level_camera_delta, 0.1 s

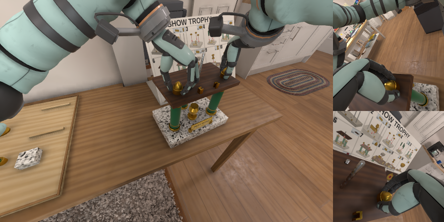R 161 175 302, 1 100 0, 24 -1 97, 19, tips 13 23 105, 20 54 105, 6 56 106. L 26 175 234, 0 100 0, -97 0 25, 18, tips 13 -24 104, 20 -54 105, 6 -55 105. Base. Head 0 21. Camera 369, 0 74 67, 100 0 0

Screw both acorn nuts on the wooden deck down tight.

R500499500500492500485t501505499i499497499m500497499 L500500501500492501485t499493498i499503499m500503499 B500500500
